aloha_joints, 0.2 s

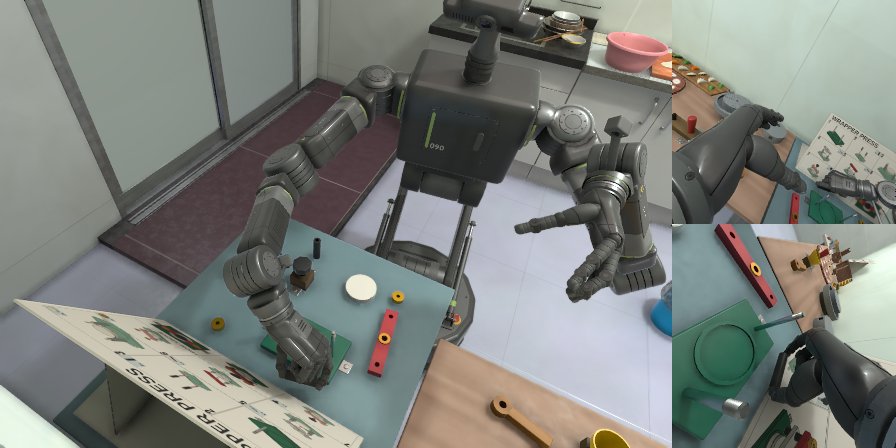R joints 84 20 -55 43 91 -71 -87, 715 -150 819, 37 1 -93, -4 100 0, 34, tips 15 14 124, 15 81 125, 6 45 63, -10 43 56, -22 42 51. L joints 63 35 -16 131 37 -89 102, 534 158 1095, 55 -73 -40, -82 -57 -9, 96, tips 15 12 123, 21 -106 124, 4 -106 125, -13 -107 122, -28 -104 102. Torso joints 177. Camera 998 -26 1515, -68 -20 -71, -34 94 6
[1.092, 0.617, -0.279, 2.295, 0.638, -1.562, 1.774, 1.00, 0.015, 0.012, 0.123, 0.021, -0.106, 0.124, 0.004, -0.106, 0.125, -0.013, -0.107, 0.122, -0.028, -0.104, 0.102, 1.471, 0.357, -0.962, 0.751, 1.596, -1.239, -1.523, 0.35, 0.015, 0.014, 0.124, 0.015, 0.081, 0.125, 0.006, 0.045, 0.063, -0.010, 0.043, 0.056, -0.022, 0.042, 0.051, 0.177]

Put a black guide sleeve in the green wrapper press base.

[1.092, 0.616, -0.279, 2.296, 0.638, -1.562, 1.774, 1.00, 0.015, 0.012, 0.123, 0.021, -0.106, 0.124, 0.004, -0.106, 0.125, -0.013, -0.107, 0.122, -0.028, -0.104, 0.102, 1.486, 0.388, -0.953, 0.788, 1.599, -1.269, -1.502, 0.20, 0.016, 0.028, 0.123, 0.016, 0.067, 0.124, 0.006, 0.045, 0.063, -0.010, 0.043, 0.056, -0.021, 0.042, 0.051, 0.177]
